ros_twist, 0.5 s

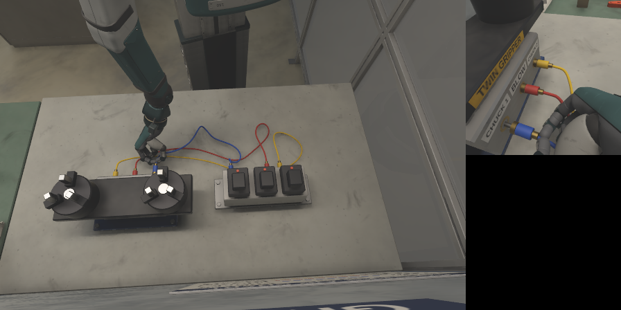R 381 -316 39, 64 16 -75, -27 -87 -42, 0, tips 17 40 104, 19 53 105, 6 44 63. Base. Camera 752 -182 844, -38 11 -92, 30 95 -1

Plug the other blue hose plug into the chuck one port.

twist: {linear: {x: -0.009, y: 0.014, z: -0.015}, angular: {x: 0.05, y: 0.04, z: -0.02}}
gripper: {position: 0.000}
thumb: {thumb_x: 0.000, thumb_y: 0.000, thumb_z: 0.000}
index: {index_x: 0.000, index_y: 0.000, index_z: 0.000}
middle: {middle_x: 0.000, middle_y: 0.000, middle_z: 0.000}
cmd_vel: {linear: {x: 0.000, y: 0.000}, angular: {z: 0.002}}
